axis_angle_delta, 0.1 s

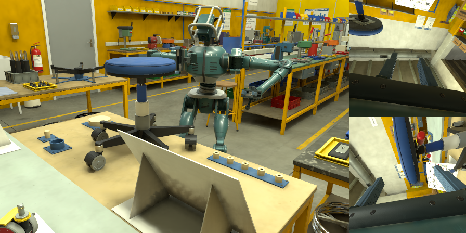R 675 -97 402, 94 -33 2, 2 0 -100, 110. L 513 299 225, 94 -23 26, 24 97 1, 45. Base. Camera 2056 250 556, -93 -22 -30, -23 97 1

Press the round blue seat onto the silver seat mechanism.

done
